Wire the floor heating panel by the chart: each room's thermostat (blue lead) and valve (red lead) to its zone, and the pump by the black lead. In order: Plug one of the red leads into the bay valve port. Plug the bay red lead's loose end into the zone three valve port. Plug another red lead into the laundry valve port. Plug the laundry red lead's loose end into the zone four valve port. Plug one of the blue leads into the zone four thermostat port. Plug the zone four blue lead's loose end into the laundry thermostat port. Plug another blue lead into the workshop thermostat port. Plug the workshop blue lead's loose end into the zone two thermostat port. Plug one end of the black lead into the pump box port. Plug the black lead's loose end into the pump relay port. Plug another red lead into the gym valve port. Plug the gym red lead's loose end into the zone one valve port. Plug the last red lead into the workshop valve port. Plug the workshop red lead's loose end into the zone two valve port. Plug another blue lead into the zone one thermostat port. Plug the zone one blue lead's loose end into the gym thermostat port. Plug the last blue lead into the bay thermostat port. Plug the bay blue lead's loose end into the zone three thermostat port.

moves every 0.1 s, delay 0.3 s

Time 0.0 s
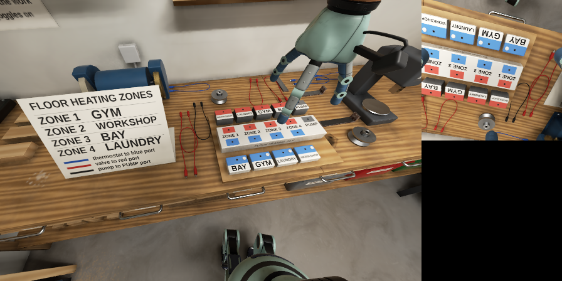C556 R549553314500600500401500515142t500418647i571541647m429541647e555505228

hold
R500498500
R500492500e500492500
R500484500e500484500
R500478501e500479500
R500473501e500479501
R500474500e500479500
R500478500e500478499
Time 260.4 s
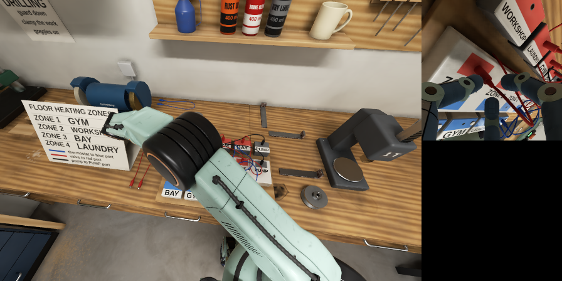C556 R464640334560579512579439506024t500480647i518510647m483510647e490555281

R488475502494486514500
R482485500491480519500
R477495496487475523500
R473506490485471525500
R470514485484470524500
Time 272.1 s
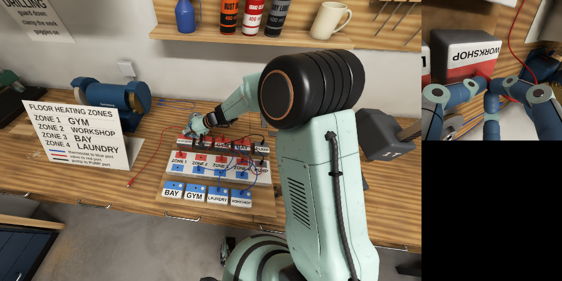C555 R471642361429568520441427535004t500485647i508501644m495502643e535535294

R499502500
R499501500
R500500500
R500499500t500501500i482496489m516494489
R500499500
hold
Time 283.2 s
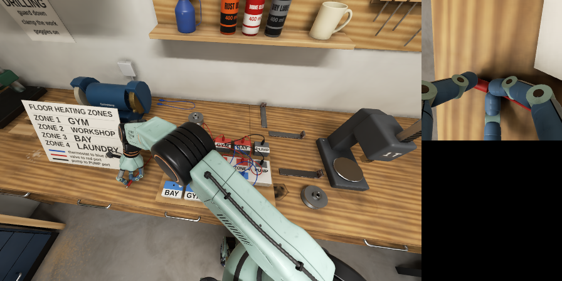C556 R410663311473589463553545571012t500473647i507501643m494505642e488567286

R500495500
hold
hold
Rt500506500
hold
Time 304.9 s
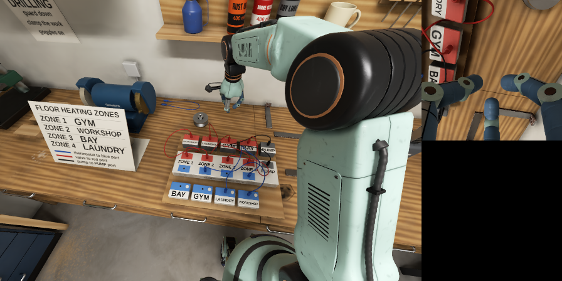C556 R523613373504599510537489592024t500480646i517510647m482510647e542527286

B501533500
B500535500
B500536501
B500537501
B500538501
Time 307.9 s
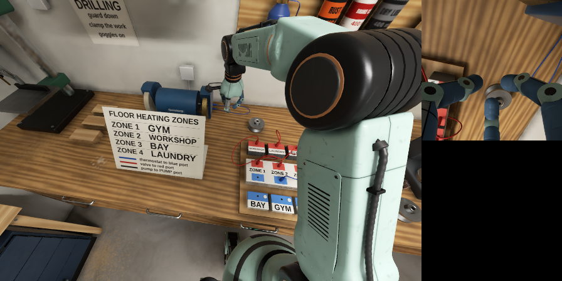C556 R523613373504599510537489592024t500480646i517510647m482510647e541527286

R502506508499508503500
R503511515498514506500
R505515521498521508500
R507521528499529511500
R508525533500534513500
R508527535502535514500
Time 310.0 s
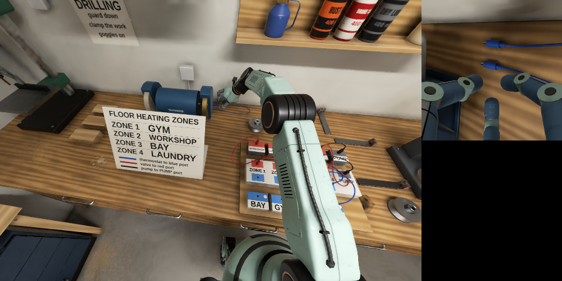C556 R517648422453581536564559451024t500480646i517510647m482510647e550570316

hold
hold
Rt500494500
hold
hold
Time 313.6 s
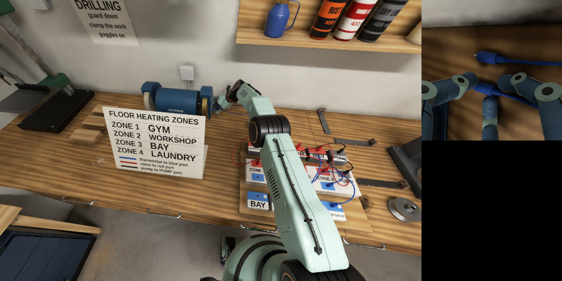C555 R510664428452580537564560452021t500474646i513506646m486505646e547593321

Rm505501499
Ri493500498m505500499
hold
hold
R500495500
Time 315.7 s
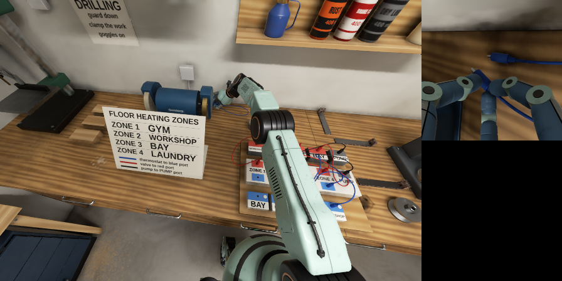C556 R510656427452580537564560452009t500479646i507502644m491501645e547587320

Rt500508500i486494490m515496490
hold
Rm515496491
Rt500503500i487497492m513498493
Rt500505499
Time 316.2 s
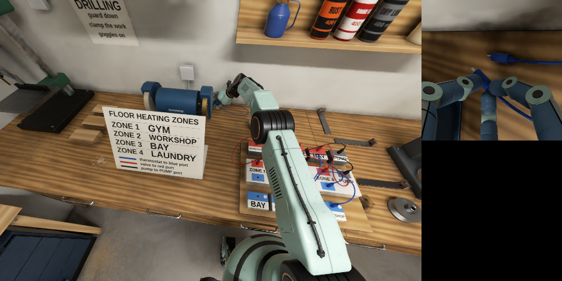C556 R510656427452580537564560452008t500480646i507501644m491501645e547587320

Rt500507499
Rt500508498
hold
hold
Rt500504498
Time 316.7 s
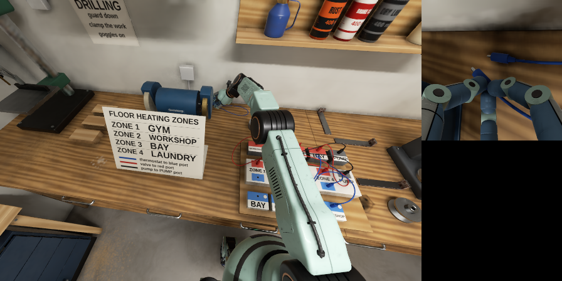C556 R510656427452580537564560452002t500486647i506500643m492500644e547587320

Rt500506498
Rt500508497
Rt500510496
Rt500512495
Rt500512494
hold
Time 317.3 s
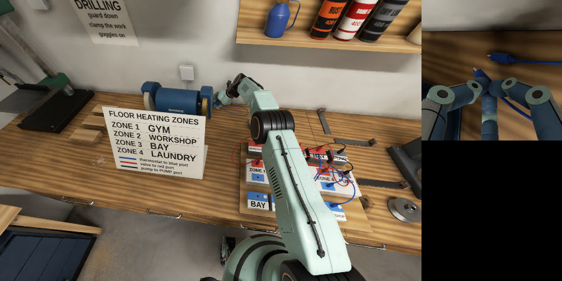C556 R510656427452580537564560452001t500489647i506502643m492501644e547587320

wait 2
R501497499
R502493497499499499500
R505488491497496496500
R509484484496493493500
R514479475494490490500
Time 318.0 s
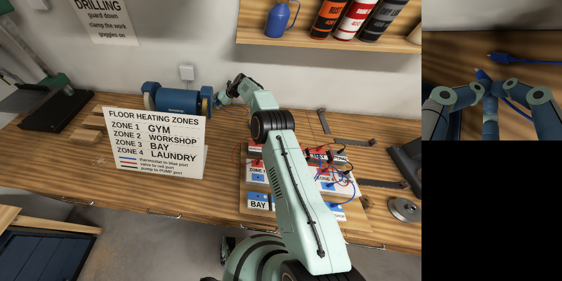C556 R510656427452580537564560452000t500492646i506503644m492503645e547586320

R518477467493487487500
R521476462492484485500
R523476458492483483500
R523476456493483481500
R523476455494483480500
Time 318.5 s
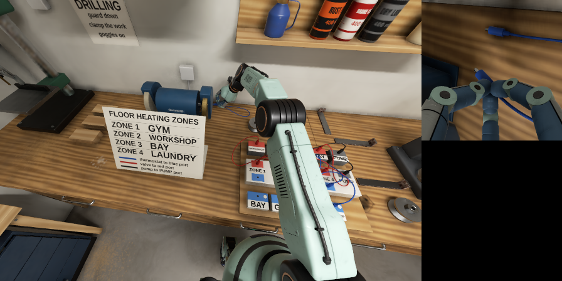C556 R516647417460589524578546458000t500492646i506503644m492503645e548573317

R522477456495483480500
R522477457496483480500
R523477456497483480500
R523477455498482480500
R523477454500483480500
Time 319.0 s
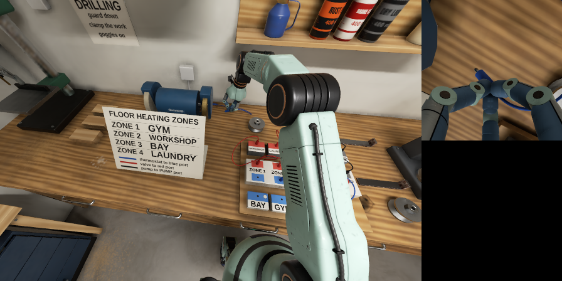C556 R529634393488599506597513482000t500492646i506503644m492503645e546549306

R523477454501483479500
R523477455503483480500
R521479458504484482500
R519482462504486484500
R515485469503489487500
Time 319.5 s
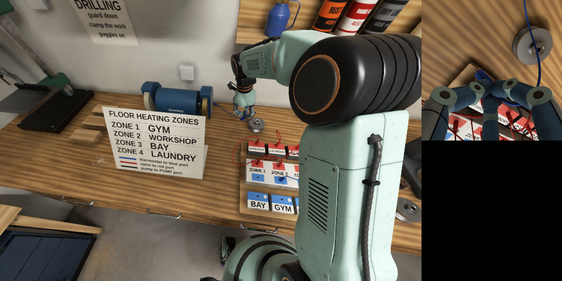C556 R543622369523597507596476512000t500492646i506503644m492503645e544527286

R510490479502493491500
R507494487501495494500
R503497494
R501499498500500499500
R500500500
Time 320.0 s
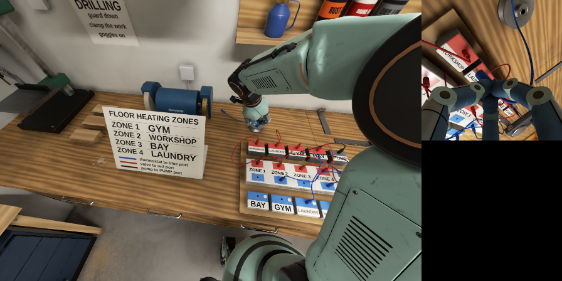C555 R552613352544587521582452530000t500492646i506503644m492503645e545514267

hold
hold
hold
hold
hold
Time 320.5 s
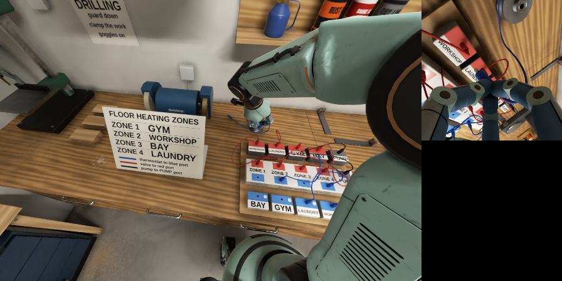C556 R553612350545586522580450532000t500492646i506503644m492503645e546513265

B499500500
B492500500
B479500500
B464501500
B452501501
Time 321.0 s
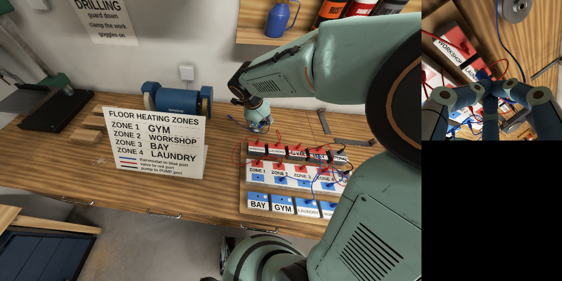C556 R553612350545586522580450532000t500492646i506503644m492503645e546513265

B445501501
B441501501
B442501501
B447501501
B458501500
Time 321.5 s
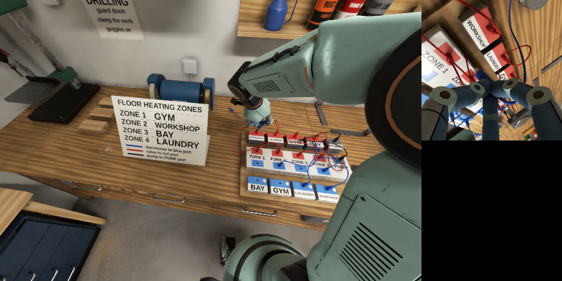C556 R553612350546586522580450532000t500492646i506503644m492503645e546513265

B471501500
B485500500
hold
hold
hold
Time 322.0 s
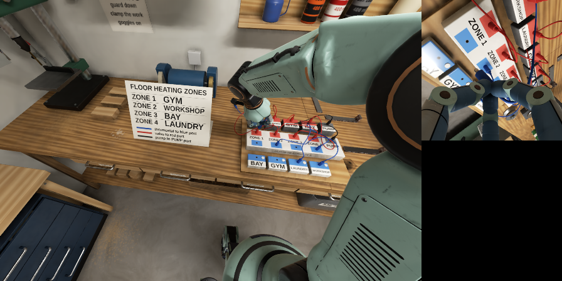C555 R553612350546586523580449531000t500492646i506503644m492503645e546513266

hold
hold
hold
hold
hold
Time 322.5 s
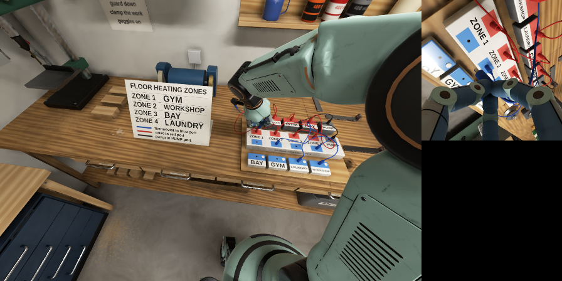C556 R553612350545586522580450532000t500492646i506503644m492503645e546513265

R501501502500497499500
R501503503500494497500
R503507505500490495500
R504510506501485492500
R507514504504481490500
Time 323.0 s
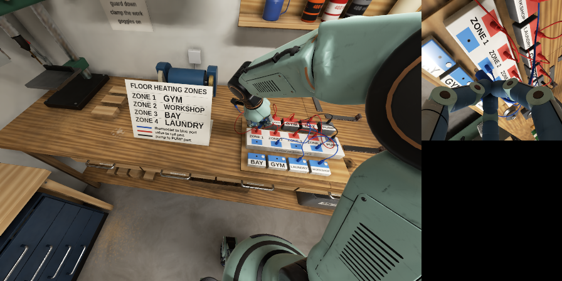C556 R553612350546586523580449533000t500492646i506503644m492503645e546513265

R507518500506478488500
R507522497507480489500
R505526494508483492500
R503529494506488495500
R502529495504493497500
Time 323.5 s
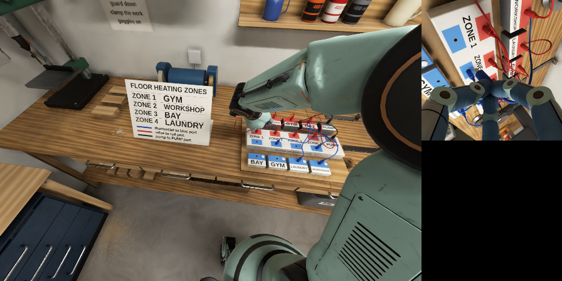C556 R556618353550577540558436550000t500492646i506503644m492503645e545513265

R501526498
R501522499501498499500
R501514499
R500508499500500500500
R500504500
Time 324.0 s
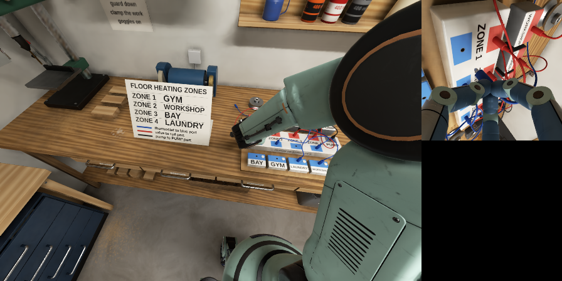C556 R557633351547567557541426553000t500492646i506503644m492503645e543517272

hold
R500500500
hold
hold
R500502501501500501500
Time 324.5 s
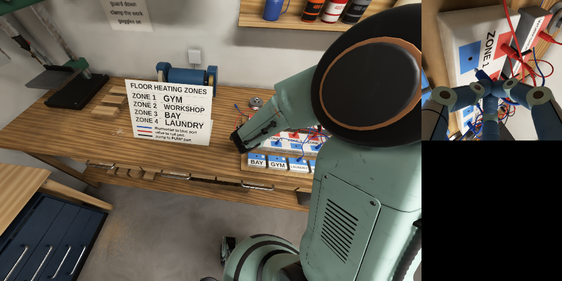C556 R558637351547567557541426553000t500492646i506503644m492503645e542519276

R499505501
R499508501501500501500
R499509501
R500508501
R500506501501500500500
R500505500
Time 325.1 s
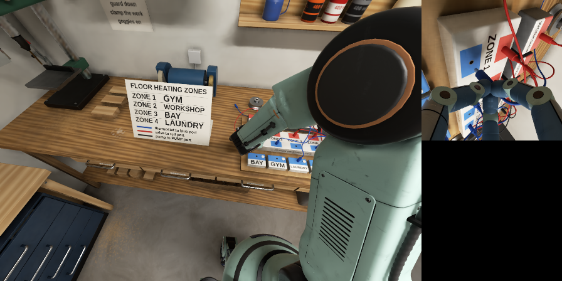C556 R557639352546567558541426552000t500492646i506503644m492503645e542520277

R499504499
R500502500t500496501
Rt500494502
Rt500493502
Rt500495501
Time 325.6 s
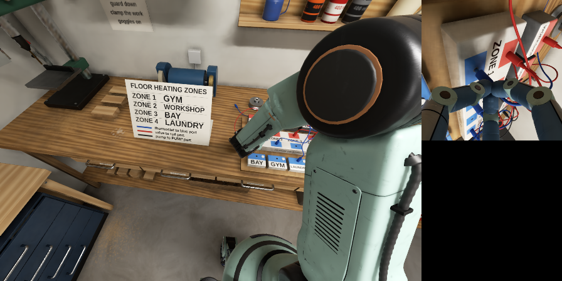C556 R557642352546566559541425552000t500492646i506504644m492503645e541522280

R500502500t500499500m513496492
R500503500t500503499
R500504500
R500505500
R500506500
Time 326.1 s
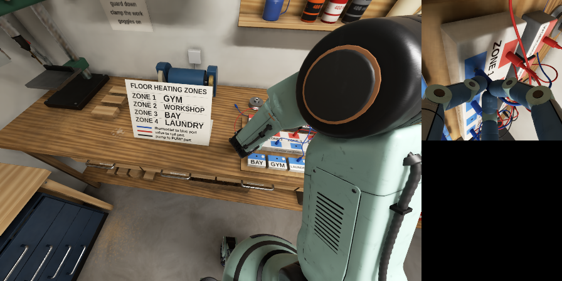C556 R557642352546566559541425552004t500485648i506502643m492501644e541522280

R500507500
R500508499
hold
Rt500502500
hold
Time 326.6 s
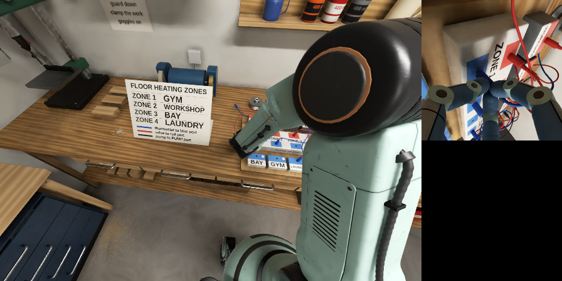C555 R557643352547566559541425551002t500488647i506504644m492503644e540523281

hold
R500501500t500502499
R500499501t500503498
R500498500
R500498500
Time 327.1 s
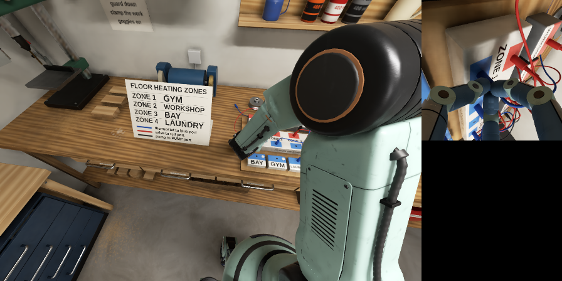C555 R557644352547566559541425551002t500489647i506503644m492503644e540524282

R500498500
Rt500502499
Rt500503499
Rt500505499
Rt500494500i507507503m493508503
Rt500490499i514511504m488511503
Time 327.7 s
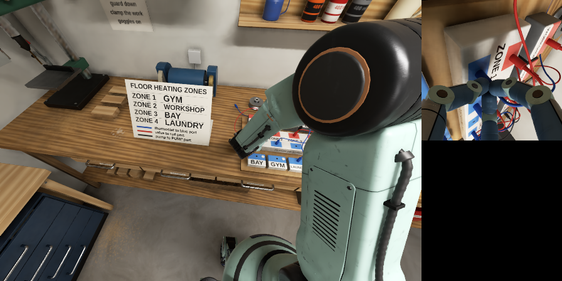C556 R557644352546566559542425552001t500488647i506501643m492501644e541523281

Rt500489498i516512504m487513503
Rt500495500i509506502m492506502
Rt500500501i501501500m499500500
Rt500502501
Ri498498500
R500500499
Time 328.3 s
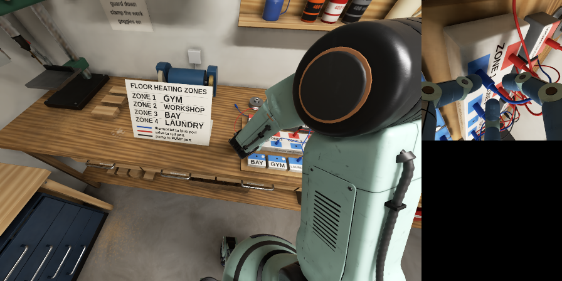C556 R557644352546566559542425552029t500478646i520512647m481512647e541523281

R499498498i499499500m501499500
R497494496
R494489492
R491484488
R488479485
R487476484499501500500
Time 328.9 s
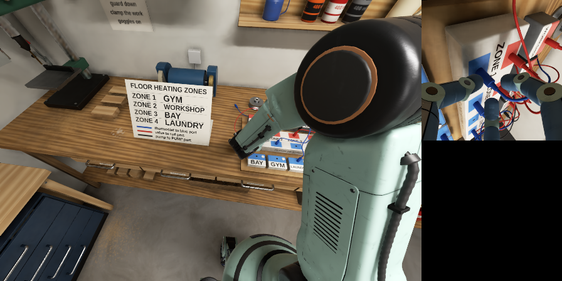C556 R556642351546566559541425552024t500480647i518510647m483510647e540522280

R486475490498504502500
R487477499496508504500
R490480513493515507500
R491482527491522510500
R492487541489528515500
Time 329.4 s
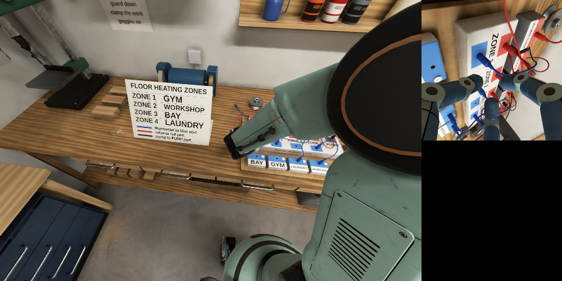C555 R550631344547568557544426552024t500480647i517510647m483510647e541515267

R494493550489532519500
R494500554490535522500
R493505555493535522500
R493510556497535523500
R493515555500535523500
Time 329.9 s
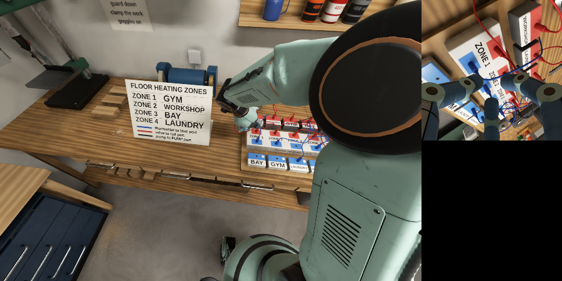C555 R546623359546586523578448536024t500480647i517510647m483510647e541520277

R493517555503535524500
R494517555506536523500
R495517554510536522500
R496518552513536521500
R502517547515535519500
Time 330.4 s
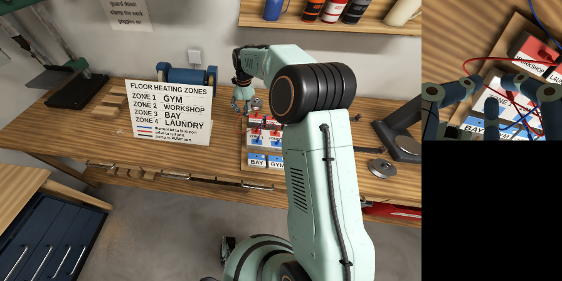C556 R541629387511599498597489479024t500480647i517510647m483510647e545546304

R508518543517535517500
R514520535518533514500
R517521526516528511500
R516520518513522507500
R513518511510515504500
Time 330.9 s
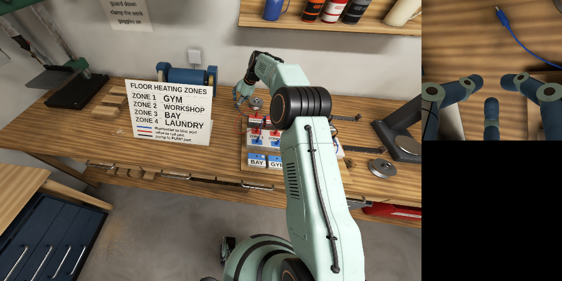C556 R540639414480595524561531428024t500480647i517510647m483510647e554563313

R507513505506508501500
R503509501
R500505500501501500500
hold
R500500500
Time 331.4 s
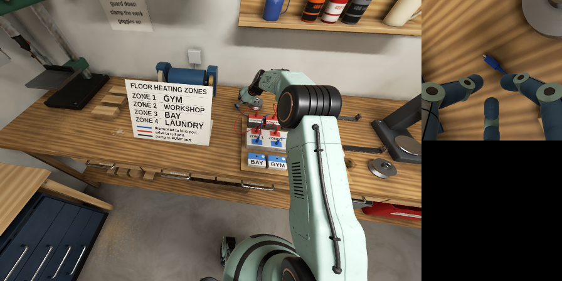C556 R547649423481585549530552420024t500480647i517510647m483510647e557561313

hold
R499501501
R498507505
R497515510
R495522514
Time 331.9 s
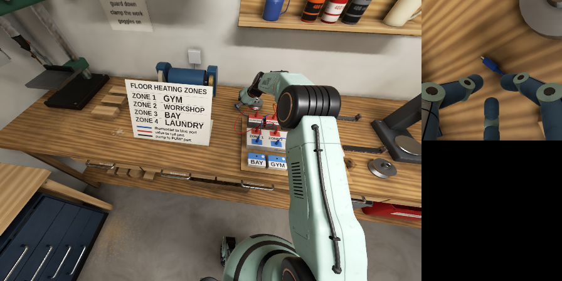C556 R547650424481585550529553420024t500480647i517510647m483510647e557561313

R494526515
R496525510
R499519505501499500500
R500511501
R500507500
